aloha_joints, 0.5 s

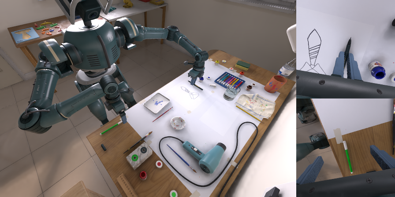R joints 74 36 -72 117 -98 102 -8, 381 -110 93, 0 2 -100, 100 -7 0, 110. L joints 66 70 -72 86 82 -85 14, 461 455 21, 0 0 -100, 1 100 0, 9. Torso joints 268. Base. Camera 788 -262 674, -50 44 -75, 66 75 0
[1.150, 1.218, -1.249, 1.495, 1.438, -1.483, 0.249, 0.08, 1.286, 0.631, -1.259, 2.050, -1.708, 1.782, -0.136, 1.00, 0.268, 0.000, 0.000, 0.000]

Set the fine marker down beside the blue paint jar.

[1.133, 1.216, -1.253, 1.492, 1.432, -1.458, 0.248, 0.00, 1.286, 0.631, -1.258, 2.050, -1.708, 1.782, -0.136, 1.00, 0.268, 0.000, 0.000, 0.000]
